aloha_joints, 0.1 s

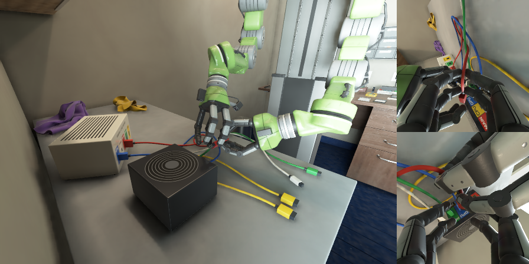R joints -21 -18 68 49 26 -73 -28, 595 21 102, 52 30 -80, 24 85 47, 42, tips 19 -29 146, 18 29 146, -18 22 147, -18 -22 147. L joints 7 -15 43 59 92 -89 -78, 540 34 87, 36 -84 -40, 12 47 -88, 1, tips 19 8 146, 18 -8 147, -18 -9 143, -18 10 143. Torso joints 749. Base. Camera 913 319 325, -62 -66 -41, -72 69 -2
[0.130, -0.260, 0.755, 1.022, 1.613, -1.548, -1.356, 0.01, 0.019, 0.008, 0.146, 0.018, -0.008, 0.147, -0.018, -0.009, 0.143, -0.018, 0.010, 0.143, -0.360, -0.310, 1.181, 0.847, 0.460, -1.270, -0.493, 0.34, 0.019, -0.029, 0.146, 0.018, 0.029, 0.146, -0.018, 0.022, 0.147, -0.018, -0.022, 0.147, 0.749, 0.000, 0.000, 0.000]

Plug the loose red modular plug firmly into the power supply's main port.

[0.130, -0.261, 0.756, 1.023, 1.614, -1.548, -1.356, 0.00, 0.019, 0.007, 0.146, 0.018, -0.009, 0.147, -0.018, 0.008, 0.134, -0.018, -0.007, 0.135, -0.359, -0.328, 1.195, 0.860, 0.464, -1.281, -0.489, 0.31, 0.019, -0.027, 0.147, 0.018, 0.027, 0.147, -0.018, 0.026, 0.147, -0.018, -0.026, 0.147, 0.749, 0.000, 0.000, 0.000]
